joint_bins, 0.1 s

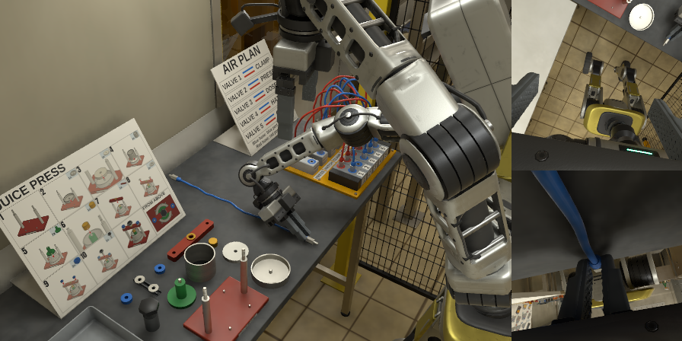R joints 76 9 -121 38 -40 101 -145, 409 -119 20, -77 18 -62, -23 -97 1, 11. L joints 162 22 -128 67 149 -115 36, 361 182 563, 0 0 -100, 0 -100 0, 110. Torso joints 467. Base. Camera 183 828 952, 28 -75 -60, -93 -36 0

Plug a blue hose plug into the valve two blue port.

139 138 129 151 126 120 137 0 128 128 128 128 128 128 128 255 128 128 128 128
